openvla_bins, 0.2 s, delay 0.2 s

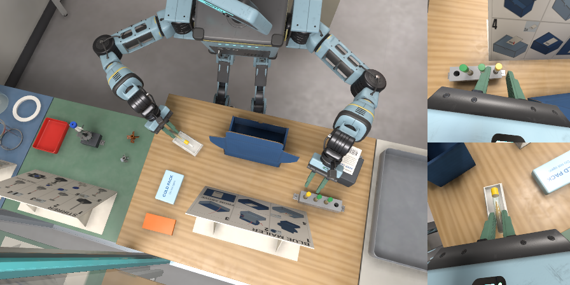R -168 -39 1366, 56 57 60, -56 79 -23, 15. L 367 162 1196, -27 78 56, -86 -46 22, 34. Base. Camera 1337, -7 -33 -94

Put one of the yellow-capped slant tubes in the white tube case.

137 138 134 129 127 130 0 125 137 134 128 128 128 79 128 128 128
